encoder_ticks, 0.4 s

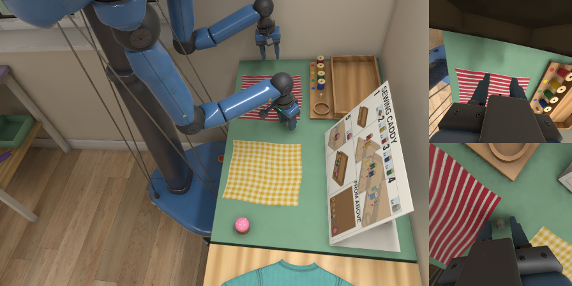R joints -29 2 95 2 -90 -17, 428 -15 21, 10 10 -99, 72 -70 0, 42. L joints 17 -14 125 2 -105 74, 348 289 91, 10 0 -99, 99 1 10, 45. Torso joints 693. Base. Camera 432 -854 1026, -21 58 -79, 98 15 -15
1721,2074,3134,2075,1025,1857,42,2238,1885,3468,2068,854,2892,45,693,0,0,2048

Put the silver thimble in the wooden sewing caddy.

1721,2075,3132,2075,1027,1857,14,2238,1885,3468,2068,854,2892,45,693,0,0,2048
